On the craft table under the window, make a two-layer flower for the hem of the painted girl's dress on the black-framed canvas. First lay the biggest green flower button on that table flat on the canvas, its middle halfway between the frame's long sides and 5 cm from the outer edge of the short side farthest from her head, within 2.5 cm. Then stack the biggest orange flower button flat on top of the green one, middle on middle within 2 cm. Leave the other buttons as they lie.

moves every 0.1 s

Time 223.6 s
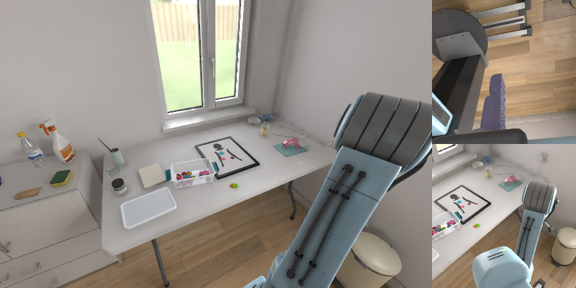C533 R598644349500600500589500545072e559535307

hold
B500497500
B500489500
B500478500
B499468500
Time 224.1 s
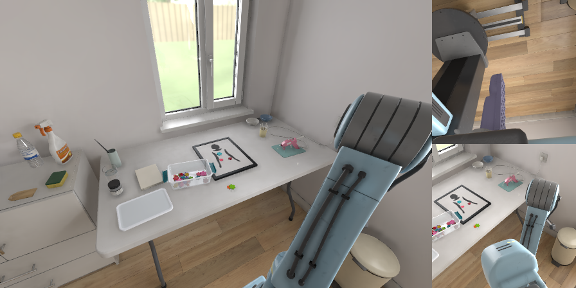C533 R598644349500600500589500545072e558534306

B499458500
B499450500
B499444500
B499440500
B499438500
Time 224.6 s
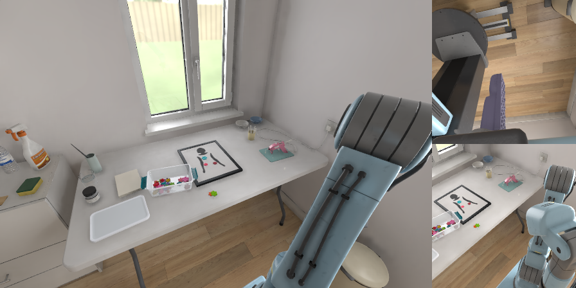C533 R598644349500600500589500545072e557534305

B499436500
B499437500
B499441500
B499446500
B499453500
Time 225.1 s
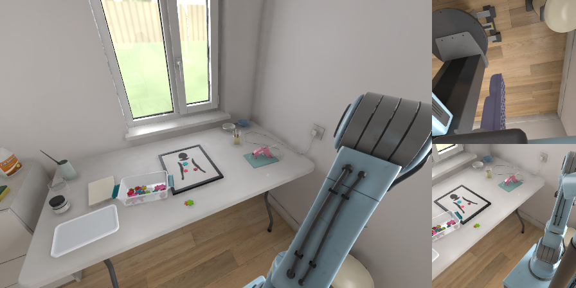C534 R598645349500600500589500545072e557535306

B499462500
B500471500
B500481500
B500491500
hold
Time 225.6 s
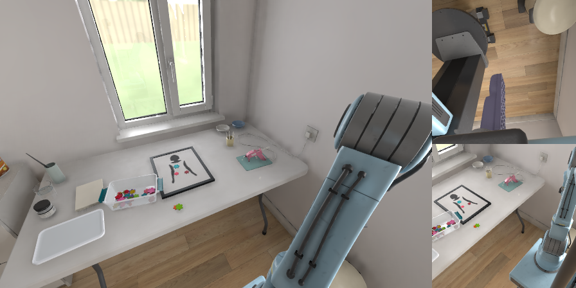C533 R598644349500600500589500545072e559535307

hold
hold
hold
R491501502500497500500
R481502505500495500497
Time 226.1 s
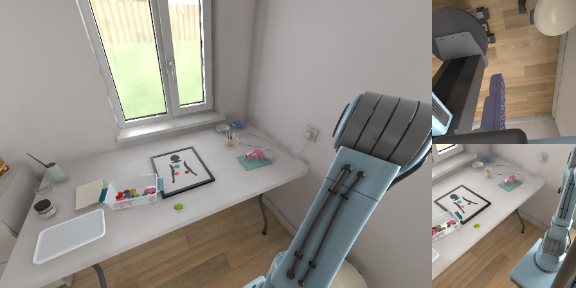C533 R596645349500600500588500548072e559534307

R471503508500494500500
R464504510500493500495
R457504511500493500500
R454504512500494500500
R452505513500494500500
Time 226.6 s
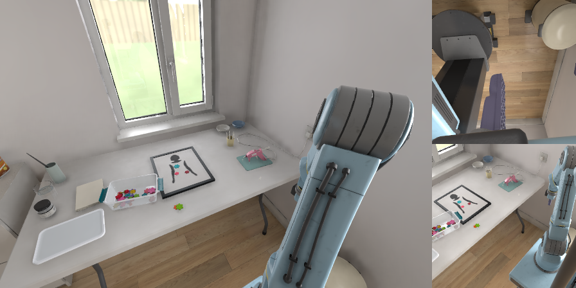C533 R574647355500600500581500558067e551533309

R452505513500494500497
R452505512500493500500
R453505512500493501500
R452505513500494501500
R451505513500494500497
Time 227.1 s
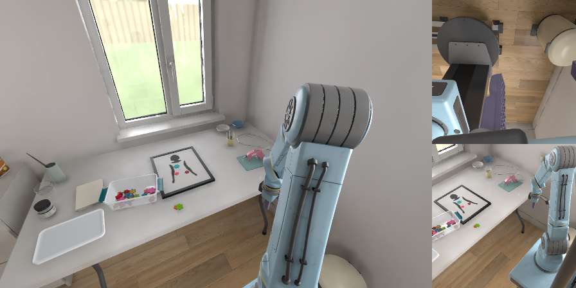C533 R547650363500600500573500568062e541533314

R452505512500494500500
R452505513500494500500
R452504513500494500500
R452504513500493501497
R453505512500493501500
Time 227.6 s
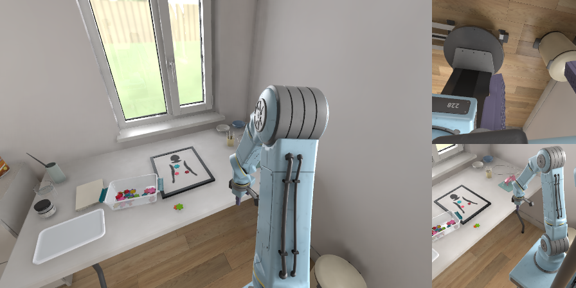C533 R520652370500600500564500576058e530535321

R452505513500494500500
R452505512500494500500
R451505513500494501497
R452505513500494500500
R453505512500494500500
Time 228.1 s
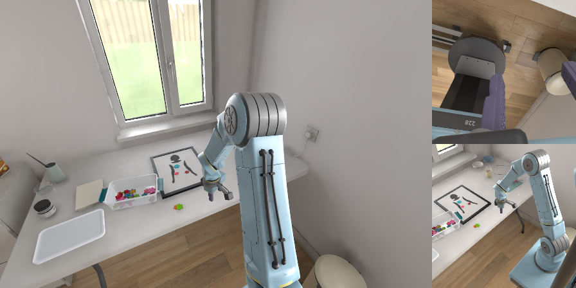C533 R493655377500600499555500584055e518540329

R453507512501493501500
R454509513501493500500
R454513513500494500500
R455517512500494500500
R459522511500494501500
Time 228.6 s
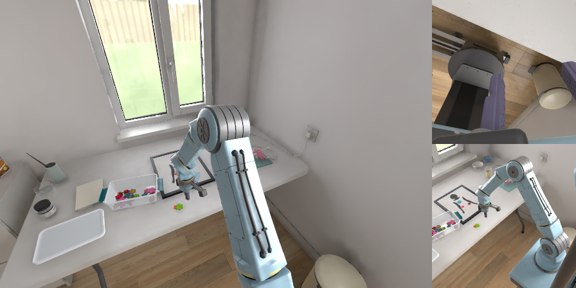C533 R468662384500600500544500590055e503550339

R461527510500494501500
R466533509500494500500
R471537508501494500500
R479535506501494501500
R487530504500494501500
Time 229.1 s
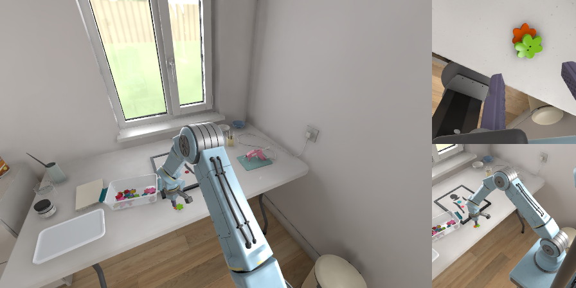C533 R452681388500600500533500594055e490566349

R493522502500496500500
R496514501
R499507500
hold
hold
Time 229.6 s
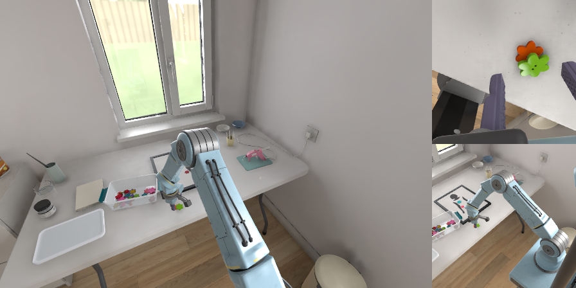C533 R451686389500600500531500595055e487572351

R500500500500499500500
hold
hold
R501500500
R502501501
R503501502
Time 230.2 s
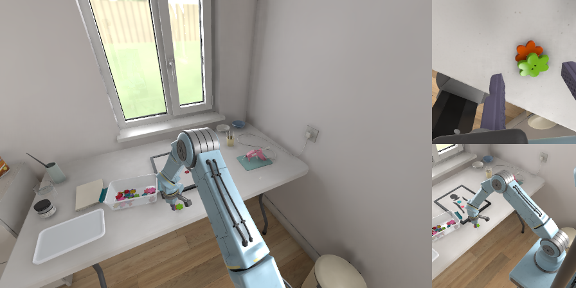C533 R451686389500600500530500595055e487572352

R503502502
R503502502
R503503503
R503504503
R503504502
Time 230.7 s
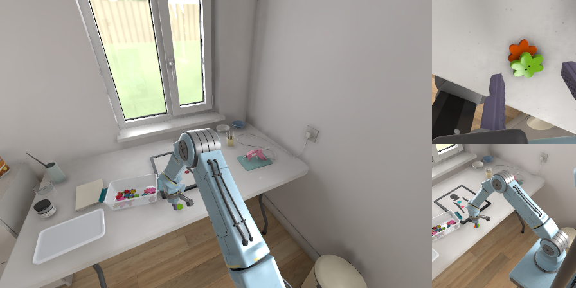C533 R453688390500600500530500595055e488573353

R503504502501500500500
R502504501
R500505500
R500505500
R500505500
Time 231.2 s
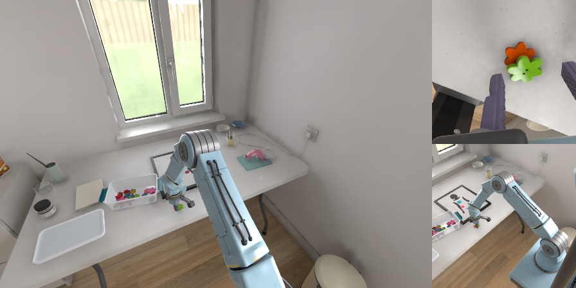C533 R454690391500600500530500595055e488575354

R500505500
R500505500
R500505500
R500505500
R500505500
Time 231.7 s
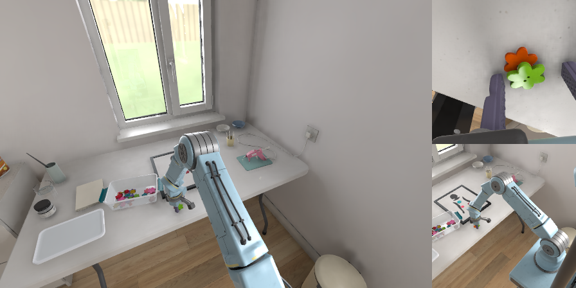C533 R454693391500600500530500595055e487576354

R500504500
R500500500
hold
hold
hold
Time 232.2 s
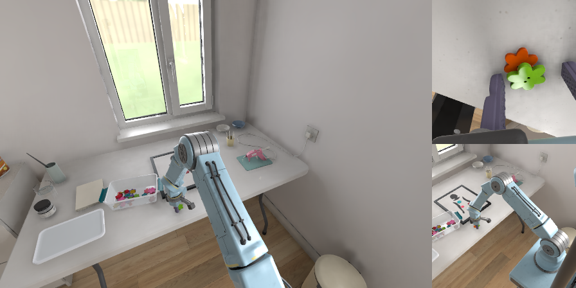C533 R454693391500600500530500595055e487576355

hold
hold
R500500501500500500489
R500500503500500500472
hold
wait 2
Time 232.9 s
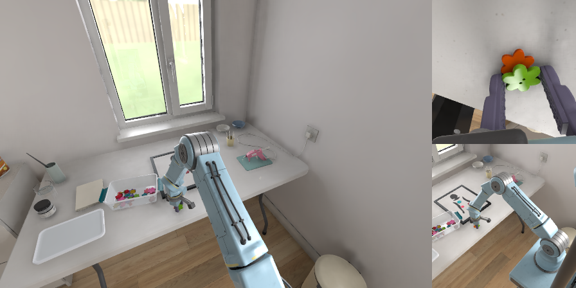C533 R454693391500600500530500595035e487577355

hold
hold
R500499500500500500490
R500496500
R500492500
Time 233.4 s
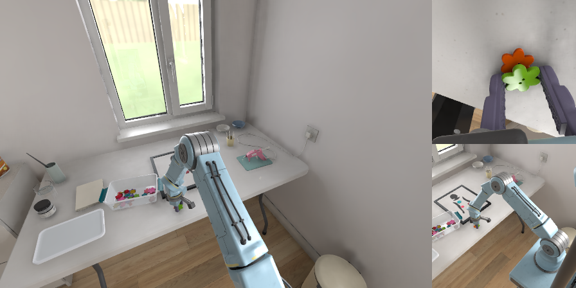C533 R454693391500600500530500595034e488576355

R500487500
R500483500
R500484500
R500487500
R500493500
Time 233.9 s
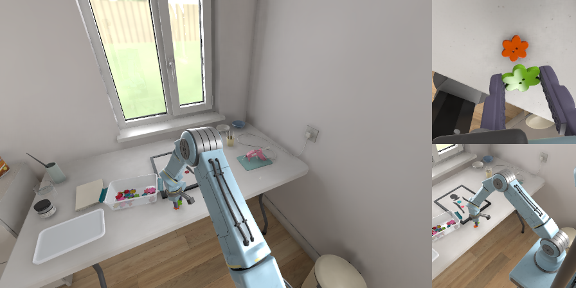C533 R454685391500600501530499595034e490571352

hold
hold
R501499509500506500500
R502498519500511500500
R502498529499512500500
